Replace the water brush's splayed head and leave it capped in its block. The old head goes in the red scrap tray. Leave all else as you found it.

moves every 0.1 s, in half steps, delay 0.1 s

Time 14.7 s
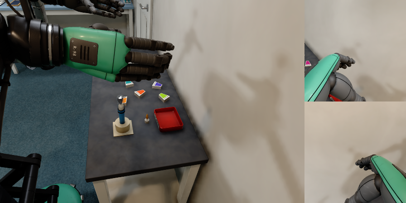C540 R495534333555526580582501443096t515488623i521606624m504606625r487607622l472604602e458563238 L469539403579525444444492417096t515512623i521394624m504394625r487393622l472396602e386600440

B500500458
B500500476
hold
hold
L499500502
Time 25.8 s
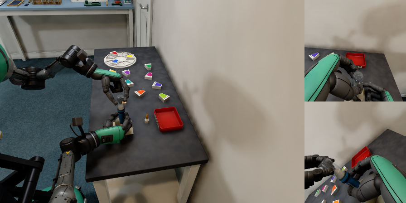C540 R475630382516514598598505483021t515527624i524562626m506562626r490541566l479539560e459588268 L474612385536576447415503447020t515472624i524437625m506437625r490460564l479461558e370623429

Rt503533487i497482494m499486493 L500496500i498517494m499515494r500500497l501499497
R498500499i497483493m499486493r500500497l501501497 L500490500i498517494r500500497
Ri497482493m499485493r500500497l501500497 L501482498r500500497l500500498
Rr500500497l500500498 L501478498
Rr500500497l500500498 L500476500t505469487r500499497l500500498
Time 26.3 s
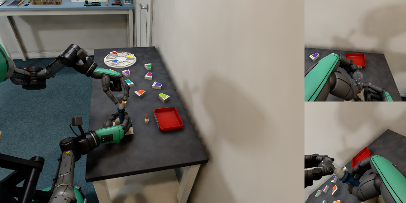C540 R475629382517513598598504483016t516530624i525560626m505561625r490540561l479539555e459588268 L474610385536577447415503447019t514471624i524437625m506437625r491460560l479460554e372622429

L499472502
Rm500487494r500501497l500501498 L497476501
L498482499r499499499l500499499
L500488500
Rr499501498l500501499 L500494500
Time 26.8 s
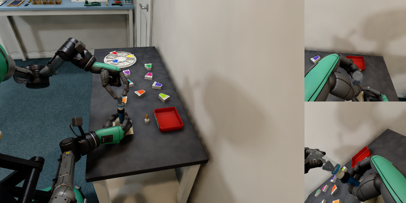C540 R475630382516514598598505483016t515530624i525560626m506561625r490541558l479540553e458588268 L474605385536576447415503447019t516471624i524437625m506437625r490459557l479460552e375621430

Lt503469488r500499499l500499499
hold
hold
L500482500t503470488i497516494r500499499
Rt503530488m500488495r500501499l500501499 L500464500
L500454500t503471489i497515494m500514494
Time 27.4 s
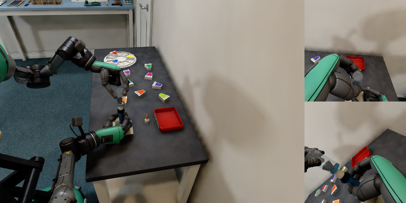C540 R475630382516514598598505483016t515530624i525560626m506561625r490542556l478541552e459588268 L474603385536576446415503447019t516471624i524437625m506437625r490457556l478458551e377620430

L498458499
Rt503529489i496484494 L498472499t503472490m499513494
Li497515495
hold
Rt503528489m499488495 Li498514495
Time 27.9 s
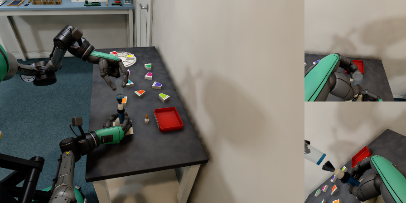C540 R475630382516514598598505483016t515530624i524560626m507561625r490543555l478542551e458588268 L474595385536576447415503447019t516472624i524437625m506438625r490457555l478458551e383617432

L501498503
R500502500 L501492510500496500500
R500504500 L504490521500492500500
R499508502 L505516541503486502500
L507550561505482503500
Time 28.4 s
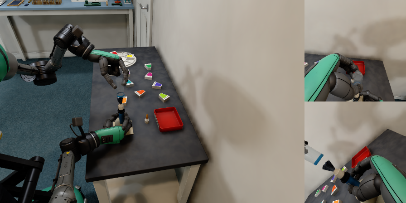C540 R475630382517514598598504483016t515530624i524560626m506561625r490543555l478542551e458588268 L474594387537576447416503445019t516471624i524437625m506438625r490457555l478458551e383617432

R497508501 L508578571506478501500
R498508499 L510592572506478501500
L509600569505478503500
L511602566505480503500
R500508500 L509598557505482503500e456512484
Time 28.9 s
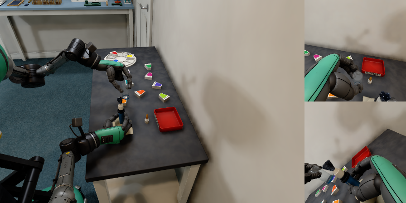C540 R475630382517513598598504483016t516530624i524560626m507561625r490543555l478542551e458589268 L477613404544579458427504431019t516471624i524437625m506438625r490457555l478458551e368621430

L507590549505486503500
L505572534
Rm499490496 L504554521502496501500
L503534511
L501526503500498500500
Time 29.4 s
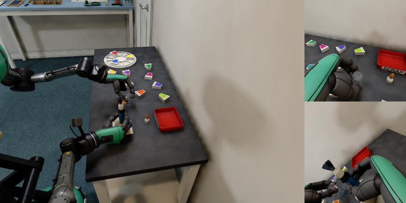C540 R475631382517513598598504483016t516530624i524560626m506561625r490543555l478542551e458589268 L479634415546581465434505425019t516471624i524437625m506438625r490457555l478458551e360624427

L501520498
L500518500
L502510501
hold
hold
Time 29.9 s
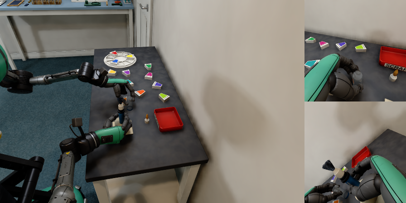C540 R475630382517513598598504483016t516530624i524561626m506561625r490543555l478542551e458589268 L479639416547581465435505424019t516471624i524437625m506438625r490457555l478458551e358625425

R500504500 L500506500500498500500t500486496i498508498m500506498
R500500500t501528489 L500506500500496500500t499500500i500501500m500501500
Lt500501500i500499500m500499500
Lt500501500i500499500m500498500
Lt500501500i500498500m500498500
L500500500t500502500i500497500m500497500
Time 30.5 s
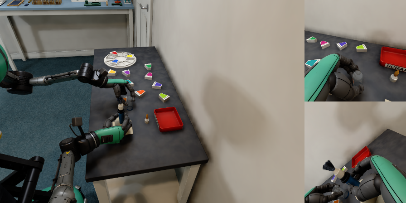C540 R475630382516514598598504483016t515530624i524560626m506561625r490543555l478542551e458588268 L479639416548581466436505423023t517474625i524435626m506436625r490457555l478458551e358626424

L498484503500502500500t499508500i500492500m500492500r500501504l500501503
L495464504500504500500t499512500i500487500m500487500
L491448506t499512500i499487500m500486500r500502506l501502506
L489442510r500501504l500500503
L490446508r500500504l500500503
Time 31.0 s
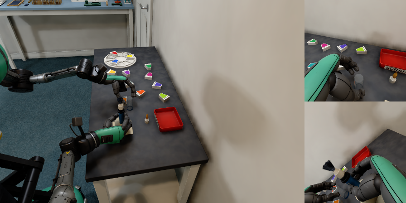C540 R475630382516514598598504483016t515530624i524560626m506561625r490543555l478542551e458588268 L478633416547581465435505424048t515485625i524422626m506422625r490459560l478460555e359624426

L492454505r500500502l500500502e505484519
L495474504r500500502
Lr500500502
L500500500m501500500r500500502l501500501
Lr500501501
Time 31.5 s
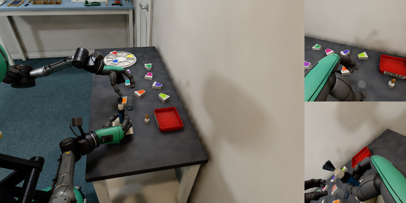C540 R475630382516514598598504483016t515530624i524560626m506561625r490543555l478542551e458588268 L476624418547581465435505424056t515489625i524419626m506418625r490459565l478460558e359621430

hold
Lt500502500i499496500m499505499
Lt500509501i497488501m498518489
Lt500517500i494481500m499531472
Lt500519498i494482497m500530461l500501501
Lt500514498i495490497m503517464
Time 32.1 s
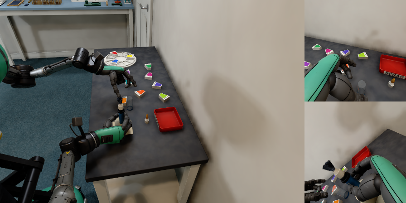C540 R475630382516514598598504483016t515530624i524560626m506561625r490543555l478542551e458588268 L476624418547581465435505424064t515502625i519401626m504446604r490460566l479460559e360621430

hold
hold
Lm500500497
Lm500500499
hold
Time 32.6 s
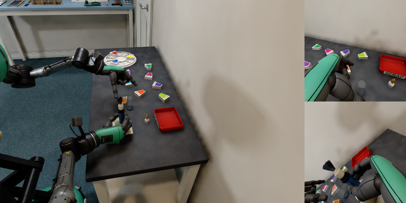C540 R475630382516514598598504483016t515530624i524560626m506561625r490543555l478542551e458588268 L476624418547581465435505424070t515512623i515398625m506456575r490460566l479461560e360621430

hold
hold
hold
hold
hold
hold
Li500497499
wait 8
L502496501500514500500t500490501i500504501
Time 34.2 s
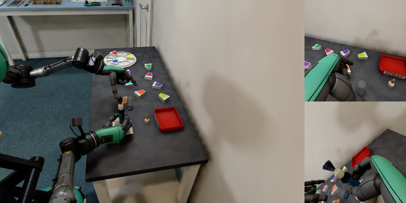C540 R475630382516514598598504483016t515530624i524560626m506561625r490543555l478542551e458588268 L476624418547581465435505424071t515512623i515396624m506456574r490460566l479461560e360621430

L503492499502532501500t500485501i500510501
L502482492502556504500t500484501i500512501
L502472485504576505500t500486500i500509499
L505456473507592504500t500486500i500510499e542438549
L505448461510602504500t500487500i500511500e575446539
